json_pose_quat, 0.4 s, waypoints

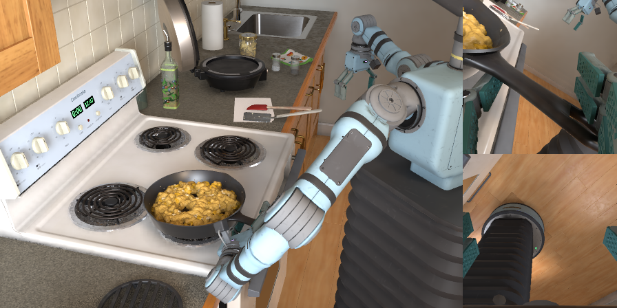R 555 -209 1076, 0 0 -100, 0 -100 0, 120. L 212 390 1002, 68 -73 3, -61 -55 58, 73. Camera -637 928 1736, 76 -43 -49, -49 -87 0
{"right": {"position": [0.555, -0.209, 1.076], "rotation": [0.001, 1.000, 0.000, -0.002], "gripper": 0.120}, "left": {"position": [0.212, 0.390, 1.002], "rotation": [0.471, 0.693, -0.072, 0.541], "gripper": 0.073}}

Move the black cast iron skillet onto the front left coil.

{"right": {"position": [0.553, -0.212, 1.076], "rotation": [0.000, 1.000, 0.000, 0.000]}, "left": {"position": [0.207, 0.390, 0.992], "rotation": [0.452, 0.677, -0.107, 0.572], "gripper": 0.065}}
